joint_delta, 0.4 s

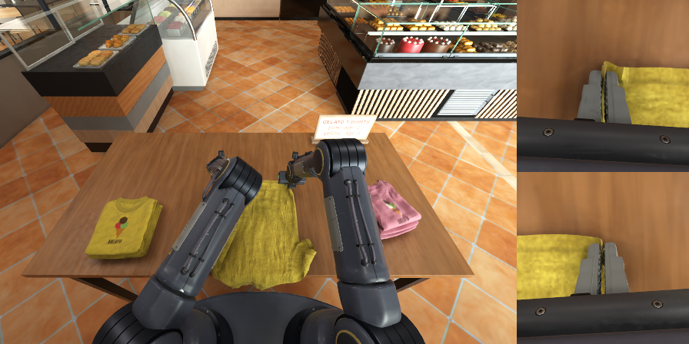R joints -13 70 -19 74 -5 14 11, 659 -138 818, 41 5 -91, 0 -100 -5, 4. L joints -31 86 -58 72 -104 -32 140, 666 138 818, 41 -4 -91, 1 -100 5, 3. Torso joints 581. Base. Head 0 49. Camera 53 -1 1592, 66 0 -75, 0 -100 0

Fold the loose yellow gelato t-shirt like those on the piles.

R488513482459498517510498 L509510477460484493530499 B500500500 E501500
